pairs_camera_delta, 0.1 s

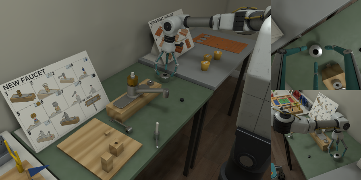R 179 -106 1334, -3 80 60, -18 58 -79, 75, tips 0 -44 200, 38 22 200, -38 22 200. Base. Camera 718, 0 -83 -56

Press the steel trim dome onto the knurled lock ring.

position x=-1 y=+24 z=+16 rotation rx=-2.7 ry=+0.4 rz=-1.2 grip=-1 thumb thumb_x=+0 thumb_y=+0 thumb_z=+0 index index_x=+0 index_y=+0 index_z=+0 middle middle_x=+1 middle_y=+1 middle_z=+0 | base forward=+0 left=+0 turn_left=+0.0
